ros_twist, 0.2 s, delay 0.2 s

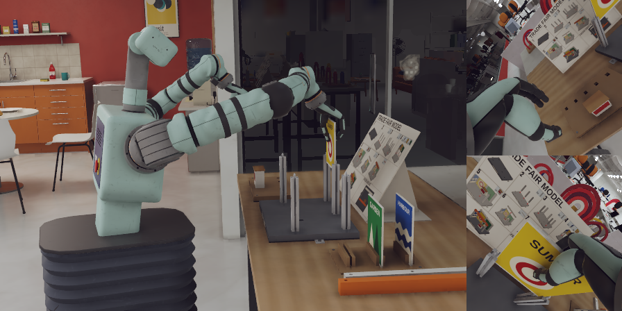R 631 -35 1095, -2 6 -100, 96 -29 -4, 1, tips 11 31 104, 18 45 104, 3 45 104. L 478 371 1132, 1 0 -100, -98 20 -1, 44, tips 10 -11 104, 17 -68 106, 3 -68 105. Base. Camera -163 -1654 1413, 28 94 -20, 96 -29 -3

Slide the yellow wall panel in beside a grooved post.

right_twist: {linear: {x: -0.001, y: 0.000, z: -0.124}, angular: {x: 0.00, y: 0.00, z: 0.00}}
right_gripper: {position: 0.000}
right_thumb: {thumb_x: 0.000, thumb_y: 0.000, thumb_z: 0.000}
right_index: {index_x: 0.000, index_y: 0.000, index_z: 0.000}
right_middle: {middle_x: 0.000, middle_y: 0.000, middle_z: 0.000}
left_twist: {linear: {x: 0.000, y: 0.000, z: 0.000}, angular: {x: 0.00, y: 0.00, z: 0.00}}
left_gripper: {position: 0.044}
left_thumb: {thumb_x: 0.000, thumb_y: 0.000, thumb_z: 0.000}
left_index: {index_x: 0.000, index_y: 0.000, index_z: 0.000}
left_middle: {middle_x: 0.000, middle_y: 0.000, middle_z: 0.000}
cmd_vel: {linear: {x: 0.000, y: 0.000}, angular: {z: 0.00}}
